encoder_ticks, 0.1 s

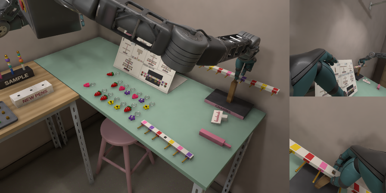R joints 53 54 -64 69 78 -41 -8, 653 -399 173, -1 2 -100, 95 30 0, 17, tips 17 27 125, 24 59 125, 6 59 125, -10 44 56. L joints -52 4 40 140 109 -69 -29, 242 254 311, 15 -84 -52, -92 7 -38, 96, tips 15 12 123, 21 -106 124, 4 -106 125, -13 -107 122. Torso joints 496. Base. Camera -165 -914 724, 42 67 -61, 85 -53 0
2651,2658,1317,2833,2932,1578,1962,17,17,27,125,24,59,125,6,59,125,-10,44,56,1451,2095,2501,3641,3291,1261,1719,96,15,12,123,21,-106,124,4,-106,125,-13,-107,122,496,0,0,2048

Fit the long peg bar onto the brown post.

2649,2653,1317,2826,2933,1581,1959,2,18,45,120,22,51,122,5,51,121,-10,44,55,1451,2095,2501,3641,3290,1261,1719,96,15,12,123,21,-106,124,4,-106,125,-13,-107,122,496,0,0,2048
